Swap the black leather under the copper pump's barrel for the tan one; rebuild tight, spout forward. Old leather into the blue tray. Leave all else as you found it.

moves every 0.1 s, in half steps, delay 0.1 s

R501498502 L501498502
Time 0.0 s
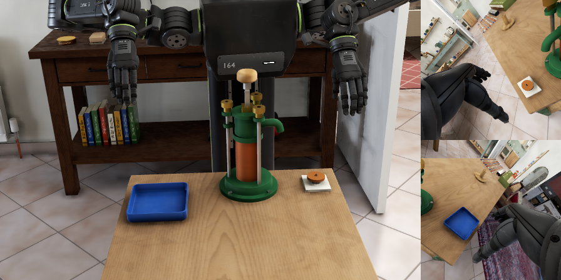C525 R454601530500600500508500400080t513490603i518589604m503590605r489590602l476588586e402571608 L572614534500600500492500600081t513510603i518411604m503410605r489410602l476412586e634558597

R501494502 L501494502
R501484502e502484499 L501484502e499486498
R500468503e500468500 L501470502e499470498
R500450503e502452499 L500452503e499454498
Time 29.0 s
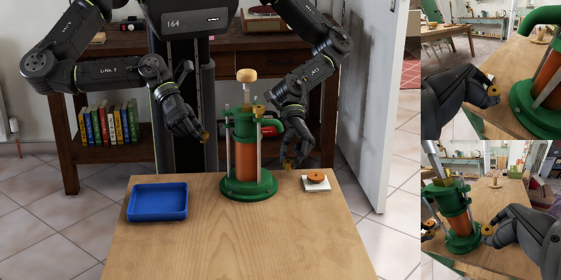C525 R491637534563577489484499401010t513523604i513555605m506538552r491535547l482535543e393604576 L543654534455577454430503572011t513477604i512445605m505462553r492465548l482465543e587611634

R510622503e534554532 L498518501
R507598502e526538523 Lt500480493r500499499
R504572502e518526517
R502544503e512514509
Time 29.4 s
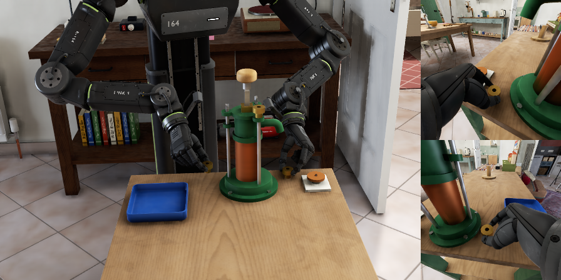C525 R492654534562577485478499402010t513523604i513555605m506538552r491535547l482535543e397612581 L543657534456577454430503571011t512477604i512445605m505462553r492464547l482465543e586612634

hold
hold
hold
hold
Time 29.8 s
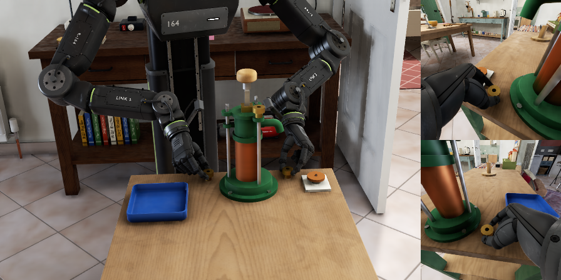C525 R493657534562577485478499402010t513523604i513555605m506538552r491535547l482535543e398613582 L543657534456577454430503571011t512477604i512445605m505462553r492464547l482465543e586612634

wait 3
L498498501
hold
hold
Rt501510497i501490497 Lt501490497i502511497
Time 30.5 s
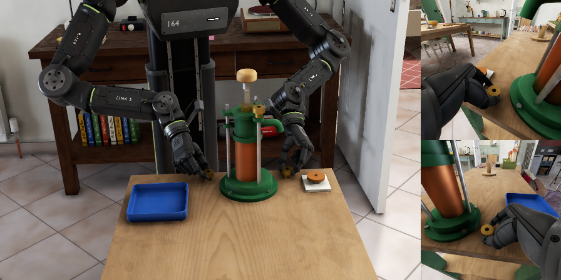C525 R493657534562577485478499402010t513523604i513555605m506538552r491535547l482535543e398613582 L543657534456577454430503571011t512477604i512445605m505462553r492464547l482465543e585612634

Rt501500500i500499500 Lt501500500i500501500
Rt500499500i500501500 Lt500501500i500499500
Rt500499500i500502500 Lt500501500i500498500
Rt500499500i500502500 Lt500501500i500498500
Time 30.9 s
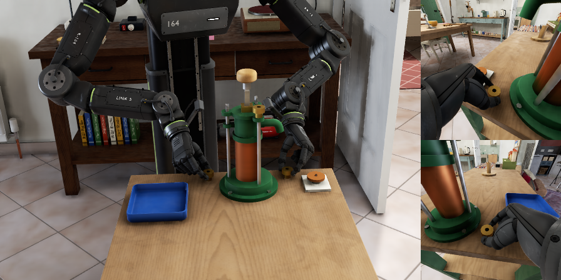C525 R493657534562577485478499402013t513521604i512557605m506538552r491535547l482535543e398613582 L543657534456577454430503571014t512479604i512443606m505462553r492464547l482465543e585612634

Rt500498500i500502500 Lt500502500i500498500
Rt500497500i500503500 Lt500504500i500496500m500501503r500500502l500500502
Ri500502500 Lt500503500i500497500m500501506r500501503l500501502
Rt500497500m500499504r500499503l500499503 Lm500502506r500502506l500502505
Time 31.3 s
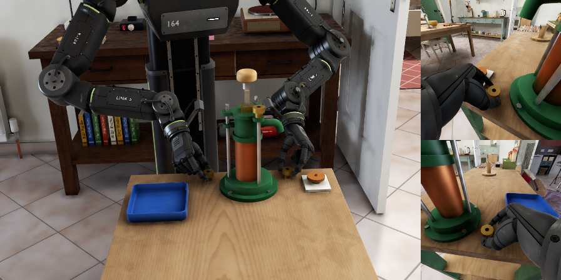C525 R493657534562577485478499402017t513519604i512560605m506538552r491535547l482535543e398613582 L543657534456577454430503571018t512482604i512440606m505463555r492464548l482465543e585612634

Ri500501500m500499505 Lt501501500m500500505l500501503
R490486503t500496500i500504500m500500506r500499506l501498505 Lt501500500m500500504r500500503
R472464506499500498500m500500505l500500503 Lm500500502r500500503l500500501
R464448505498498491500t500496500i500504500m500500505 L506486508t500503500i500497500m500500502r500500502l500500501
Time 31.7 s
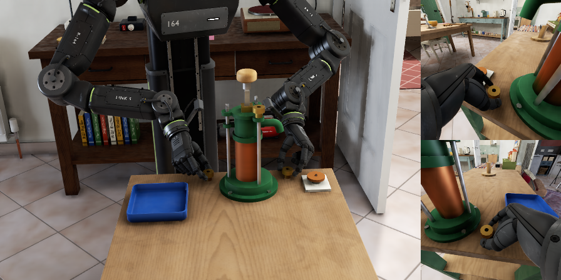C525 R491655535562577485478499402022t512515604i512563605m506537559r491534553l482533547e396612582 L543657534456577454430503571019t513483604i512438606m505464561r492466553l482467547e585612634

R470442498497494477500r500500502l500500501 L519462521
R487448490496492465500r500500502l500500501 L529430528500508500500t500501500i500499500r500500501l501500501
R501458484494490456500 L533400523502520499500l501500502e568424513
R508466481495490454500l500500501 L530380510502534499500t500498500i500502500e576402500
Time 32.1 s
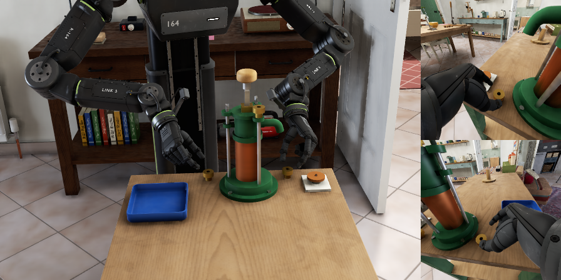C525 R488647534572568486481500402025t512513604i512565605m506537562r491534555l481534548e390608583 L545650537455577454431503573023t512485604i512436606m505464562r492466555l482467548e589609636

R514470479495490454500 L526370498502544499500t501493499i501508499m500500499l500500501
R513472477495490454500 L521368491502548499500t500498500i500503500m500499500
R514470479495488454500l501500501 L517368487502550499500t500496500i500505500
R514470479493488452500 L511378481502550499500t500497500i500503500m500500501
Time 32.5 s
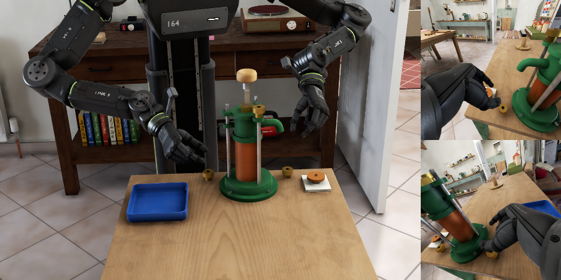C525 R491641530588547489487502401025t512513604i512565605m506537562r491534555l481534549e388608586 L549630537447578467450503587016t513481604i513441605m506463562r492466555l482467550e600593636

R515470481495490451500 L505392474500550500500i500504500
R514474479496490452500l500499500 L495412461500550500500t500497500
R514474479495490454500 L487432450500550500500t500497500i500505499m500500499
R513476480495492458500 L476450440500550500500t500500501i500501500m499500500
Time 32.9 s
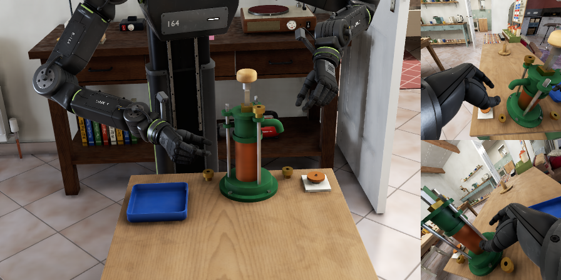C525 R494636527598521495494502400025t512513604i512565605m506537562r491534555l482533550e391615593 L550613532440578484476502597011t513478604i513444605m506464563r492466555l482467550e605580631

R509480485495494464500 L468464436500550500500t500497500i501505499
R505486491498496474500 L463470433500550500500t501490497i502510497m500500498r500500498l500500499
R502492496 L463474433502550499500t500499500i500499500m501500500r499500500l500500501
L462474431502550499500i499495501r500500501l500500501
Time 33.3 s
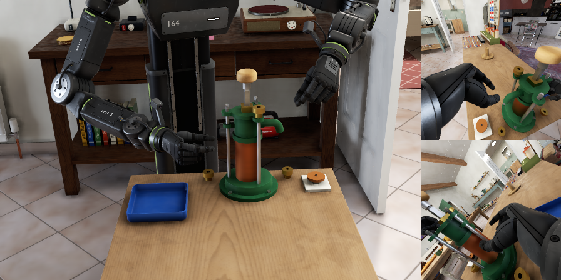C525 R496632524600502498498500400025t512513604i512565605m506537562r491534555l482533550e400623600 L545607522438578502505501600002t513472603i514452604m505464561r492466555l482467549e600578617

L462474431500550497500m500500501r500500501
R498498501499500498500 L456480440499546498500
L449490454499540498500
L445504474500530500500t500501500
